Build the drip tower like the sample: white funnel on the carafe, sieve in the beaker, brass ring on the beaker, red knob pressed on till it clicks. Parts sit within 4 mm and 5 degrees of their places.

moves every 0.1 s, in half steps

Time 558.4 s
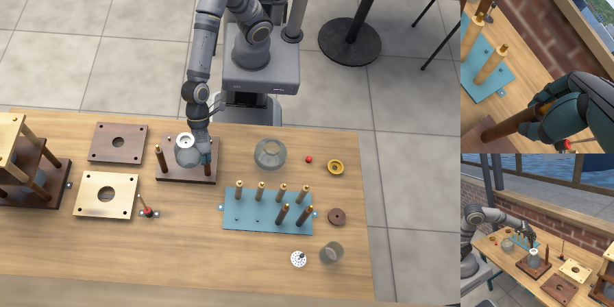C563 R486759376502600497511497401019t513523605i518556606m503553605e497673468

Rt500498500i500502500m500502500
Rt500498500i500503500m500503500
Rt500495500i500505500m500507500
Ri500504500
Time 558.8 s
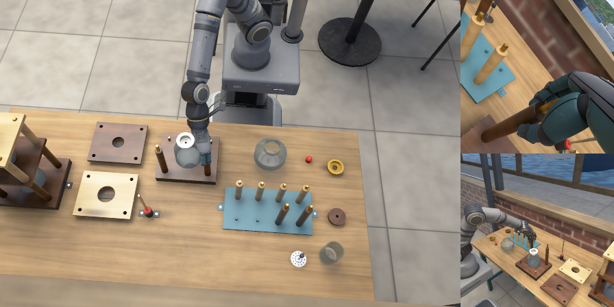C563 R486759376502600497511497401027t513520605i518560606m503559605e497673468

Ri500502500
hold
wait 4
R500472500t500496500i500503500m500503500
R500446500i500504500m500504500
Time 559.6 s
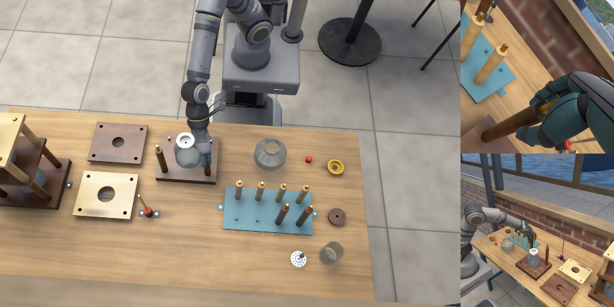C563 R486759376502600497511497401032t513517605i518562606m503562605e497672468

R500422500
R501416498
R502414487501498498500
R512420477
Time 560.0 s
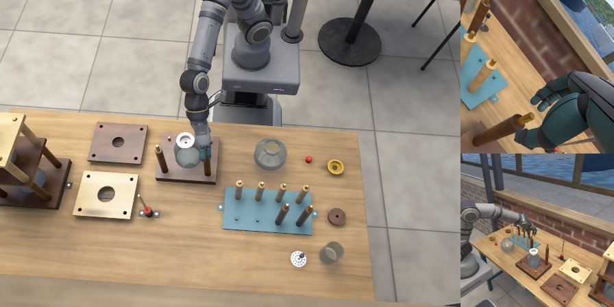C563 R487746376502600497511497401038t513514605i518565606m503565605e503669471

R541454468501494498500
R570498470500494500500
R578544489502494501500
R566570512502496501500
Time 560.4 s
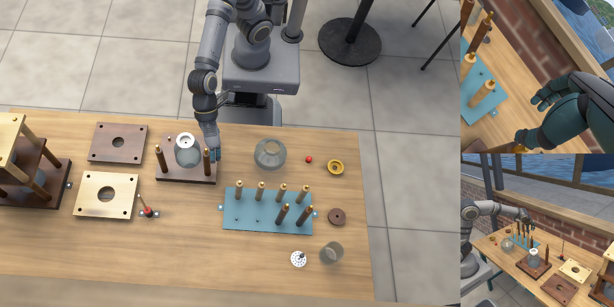C563 R495743371502600498514498401038t513514605i518565606m503565605e505669469

R540560520
R521536516500498500500
hold
hold
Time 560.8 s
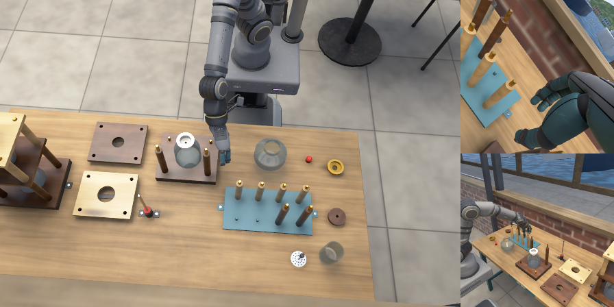C563 R501750374502600498516498401038t513514605i518565606m503565605e506668469

hold
R497498500
R497490500e497492500
R498476499e499478502
R500460500e499462502
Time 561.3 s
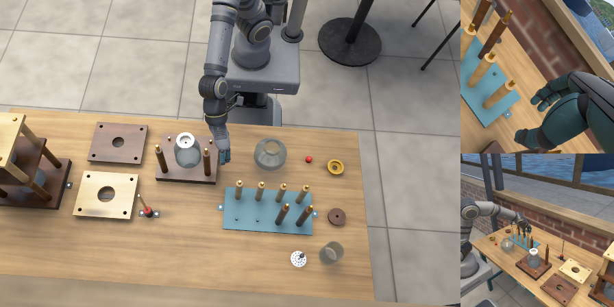C563 R500749374502600498516498401038t513514605i518565606m503565605e506667469

R501444498e503450502
R500436500e505444504
R498438499e503444502
R498442499e502444501
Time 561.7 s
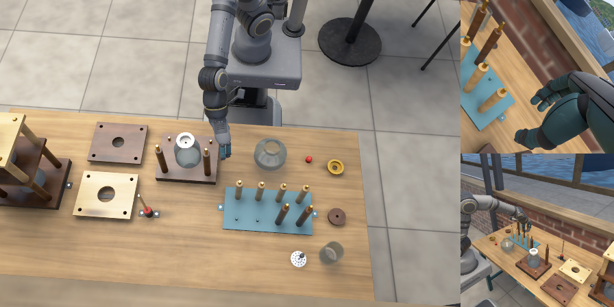C563 R500739374502600498516498401038t513514605i518565606m503565605e506659469

R498444499e500444500
R500444500e500444500
R500446500e500444500
R500446500e500444500
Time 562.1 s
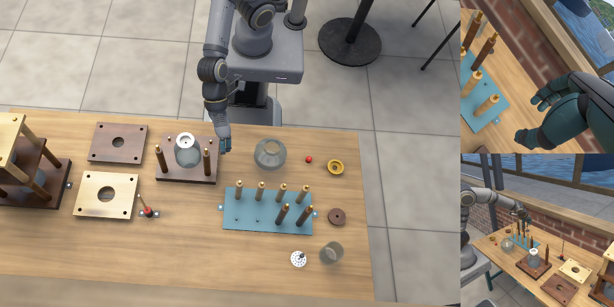C563 R500730374502600498516498401038t513514605i518565606m503565605e506650469

R500448500e498444499
R500456500e492446497
R500472500
hold
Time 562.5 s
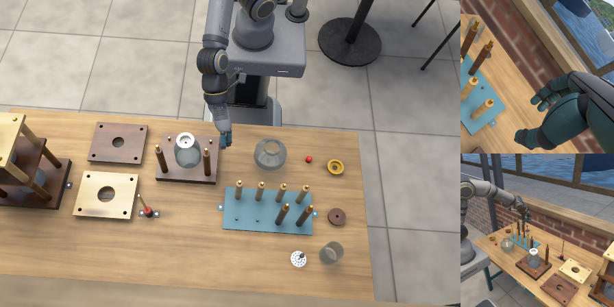C563 R500723374502600498516498401038t513514605i518565606m503565605e506642469

hold
R498498499
hold
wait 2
R525510476500498500500
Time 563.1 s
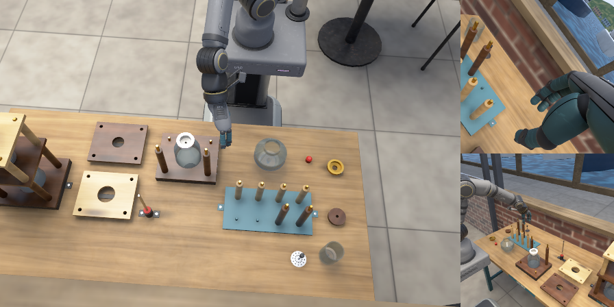C563 R500723374502600498516498401038t513514605i518565606m503565605e505641469

R552520454500496500500
R581532431502494501500
R595540419502492501500
R602542414500492503500
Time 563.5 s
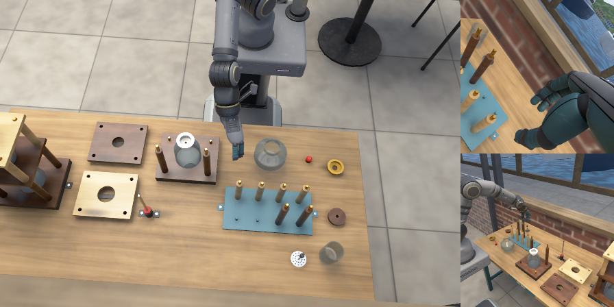C563 R510727365502600499518499402038t513514605i518565606m503565605e506644460

R606544412500490503500
R606544412499490502500
R606546412499490502500
R603548412499492502500
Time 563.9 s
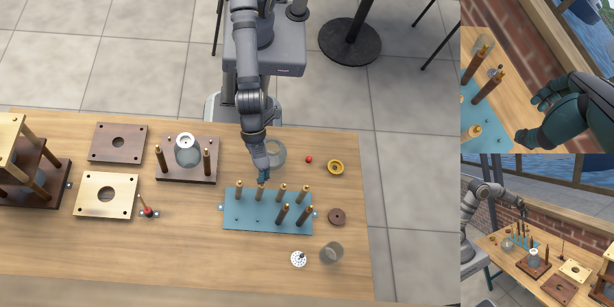C563 R527734351501600500524499403038t513514605i518565606m503565605e511652445

R601550415499494502500
R590554423499494502500
R576554435
R555556453500496500500
